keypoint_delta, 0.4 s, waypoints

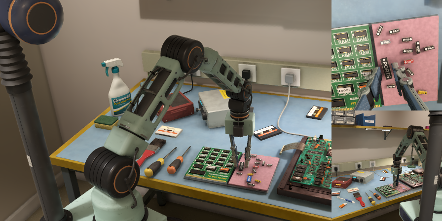R 171 949 1379, 0 100 -1, 96 0 -27, 25. Base. Camera 1815, -5 46 89, 99 10 0

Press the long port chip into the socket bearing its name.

R500506500501500501501500501 B500500500
